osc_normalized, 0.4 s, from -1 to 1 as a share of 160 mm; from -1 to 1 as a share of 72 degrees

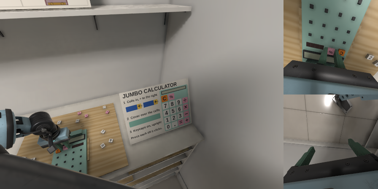R 40 -338 445, 1 0 -100, 62 79 0, 110. L 291 462 849, 0 -1 -100, -54 84 -1, 21. Base. Head 12 41. Camera 113 18 1438, 74 16 -66, 21 -98 0

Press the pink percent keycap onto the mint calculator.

[0.000, 0.000, 0.000, 0.000, 0.000, 0.000, -1.00, -0.001, 0.000, -0.078, 0.000, 0.000, 0.000, 1.00, 0.000, 0.000, 0.000, 0.000, 0.000]
